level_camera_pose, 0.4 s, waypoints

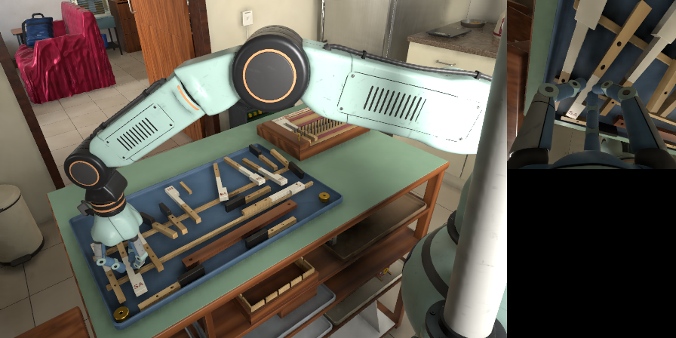R -290 564 523, 0 100 0, 85 0 52, 7, tips 0 -17 146, 6 6 144, -7 6 144. Base. Camera 1415, -3 55 84, 100 5 0
R427641381500600500585500552007t500500500i500500500m500500500 B500500500

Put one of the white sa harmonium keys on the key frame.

R430628384500600500583500556000t500515493i489490492m510491493
